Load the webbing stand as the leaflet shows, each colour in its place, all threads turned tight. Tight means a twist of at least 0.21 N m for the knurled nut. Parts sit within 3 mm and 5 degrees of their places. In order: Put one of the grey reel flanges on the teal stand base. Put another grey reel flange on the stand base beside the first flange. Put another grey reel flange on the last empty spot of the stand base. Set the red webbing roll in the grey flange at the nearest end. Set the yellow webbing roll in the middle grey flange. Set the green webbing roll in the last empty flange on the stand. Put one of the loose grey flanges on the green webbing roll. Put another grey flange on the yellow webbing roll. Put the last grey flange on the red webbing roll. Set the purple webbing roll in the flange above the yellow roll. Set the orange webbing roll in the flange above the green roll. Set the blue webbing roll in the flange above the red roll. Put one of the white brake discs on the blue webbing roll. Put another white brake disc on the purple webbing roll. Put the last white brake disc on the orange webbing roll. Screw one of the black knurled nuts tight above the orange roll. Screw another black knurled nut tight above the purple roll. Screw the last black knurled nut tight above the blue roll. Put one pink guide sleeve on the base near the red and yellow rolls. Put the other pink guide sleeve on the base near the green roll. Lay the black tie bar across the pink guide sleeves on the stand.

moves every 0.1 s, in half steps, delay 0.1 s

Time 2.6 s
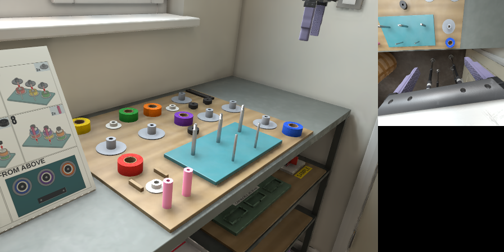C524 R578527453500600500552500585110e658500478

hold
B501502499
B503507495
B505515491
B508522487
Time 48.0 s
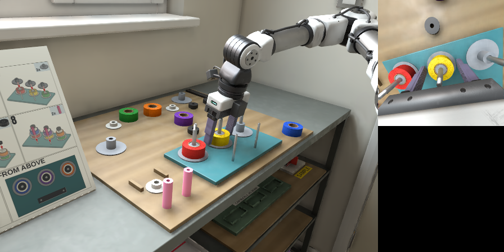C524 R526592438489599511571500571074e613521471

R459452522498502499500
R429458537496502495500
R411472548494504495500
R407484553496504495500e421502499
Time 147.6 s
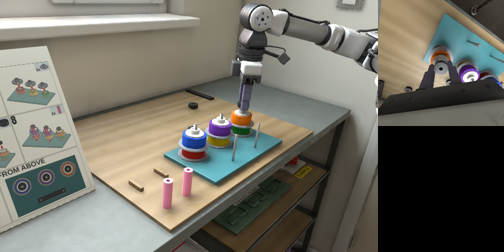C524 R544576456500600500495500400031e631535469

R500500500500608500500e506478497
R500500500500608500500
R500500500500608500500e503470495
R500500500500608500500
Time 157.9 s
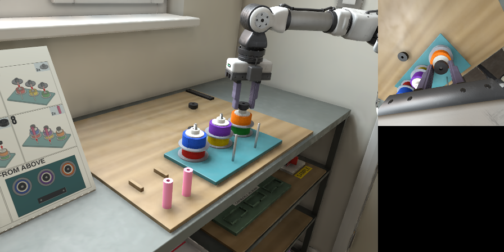C524 R544576456500600500594500535037e633520466

R500500500500394500500
R500500500500394500500
R500500500498394499500e493524505
R500500500500394500500
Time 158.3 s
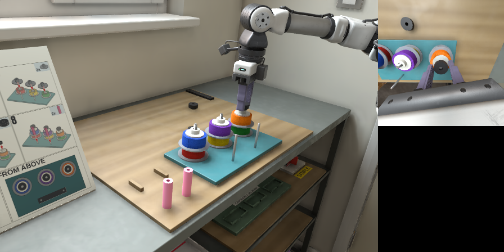C524 R544577456500600500539500592037e633527468

R500500500500392500500e494518503
R500500500500392500500
R500500500500394500500
R500500500500394500500e501488498
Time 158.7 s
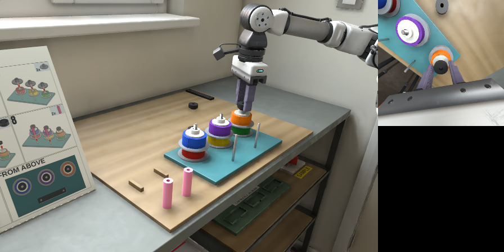C524 R544576456500600500470500595037e632531469

R500500500500394500500e502474496
R500500500500394500500
R500502500500392500500e494524503
R500500500500392500500e500500500
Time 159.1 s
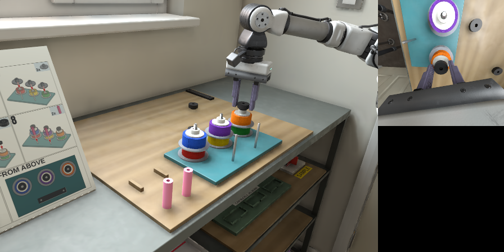C524 R544577456500600500406500535037e632531469

R500500500500394500500e504480497
R500500500500394500500
R500500500500394500500e499514502
R500500500500394500500e503496499
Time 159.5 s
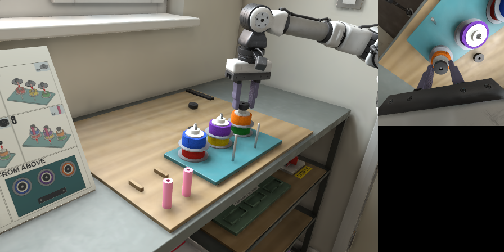C524 R544577456500600500410500457037e632531469

R500500500500400500485e504484497
R500500500498430499500
R500500500498464499500e500498500
R500500500500486500500
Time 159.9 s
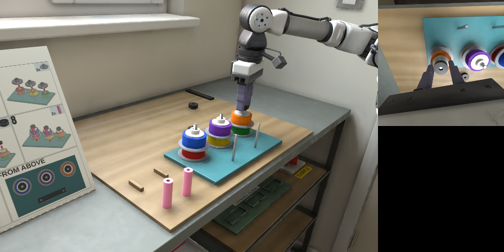C524 R544577456501600500452500412037e632531469

hold
hold
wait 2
R500500500500546500500
R500500500500590500500e502480496
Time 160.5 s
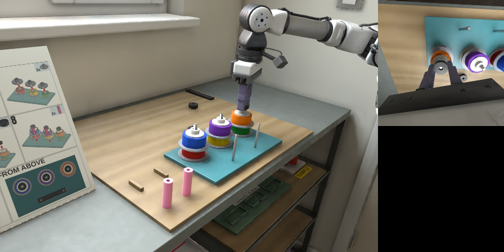C524 R544577456501600500455500411031e632530469

R500500500502606501500
R500500500502606501500e505472494
R500500500500606500500
R500500500500606500500e501470494
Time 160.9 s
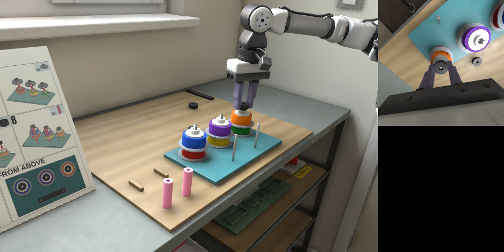C524 R544577456500600500407500464031e633526468

R500500500501608498500
R500500500501608498500e499466493
R500500500500606500500
R500500500500606500500e500468491
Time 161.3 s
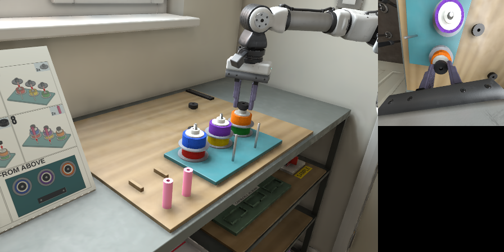C524 R544577456500600500410500543031e633519466

R500500500500608500500e499462488
R500500500500608500500
R500500500500608500500
R500500500500608500500e498496499
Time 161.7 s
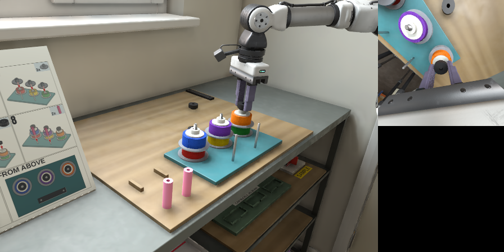C524 R544577456500600500468500595031e633512464

R500500500500608500500
R500500500500606500500e498510504
R500500500500608500500
R500500500500608500500e499492497
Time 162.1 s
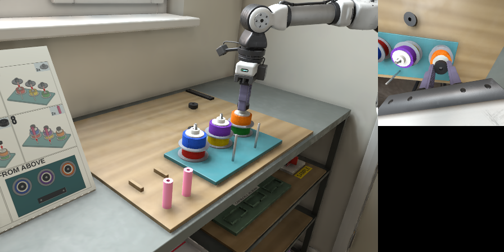C524 R544577456500600500546500589029e633512464

R500500500501608498490e501504503
R500500500500608500500
R500500500500608500500e500500500
R500500500500602500500e499506502
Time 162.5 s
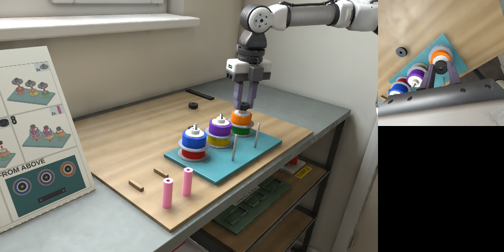C524 R544577456500600500596500528029e633511464

R500500500500564500500
R500500500500524500500
hold
hold
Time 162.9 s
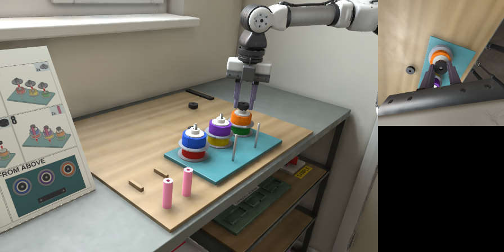C524 R544577456500600500598500481029e633512464

hold
hold
R500500500501528498500
R500500500501548498500
R500500500500536500500
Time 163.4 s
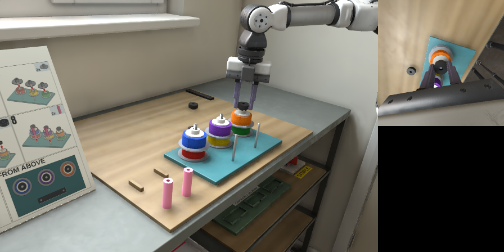C524 R544577456500600500596500474029e633511464

R502500501500516500500
hold
hold
R500500500500504500519
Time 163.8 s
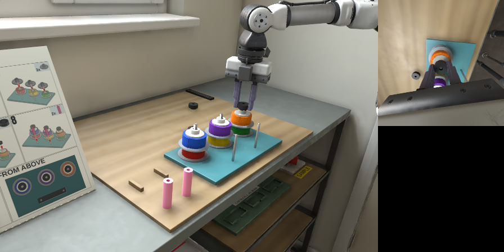C524 R544577456500600500591500459029e633510464

hold
hold
hold
hold
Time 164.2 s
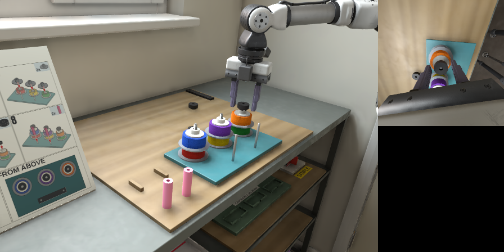C524 R544577456500600500591500458048e633510464

hold
R498478504500494500500
R492458511500480500500e498506504
R478462534500446500500
R461480557500412500500
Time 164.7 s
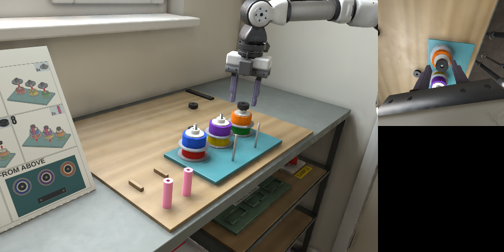C524 R543573456500600500592500461048e633510464

R454498566500396500500e455540526
R453510568500392500500e449538523
R453518568502390501500e451536520
R453524568502390501500e455538517
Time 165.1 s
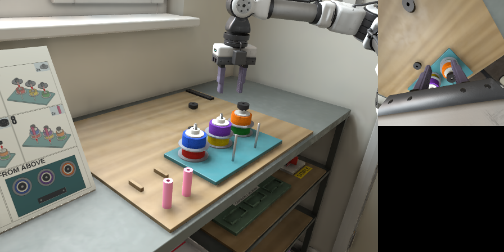C524 R534570470500600499594500535048e624519469

R453528568502390501500e451538515
R455530569502390501500e446532512
R455534569502390501500e445530510
R453538568502392501500e444528507
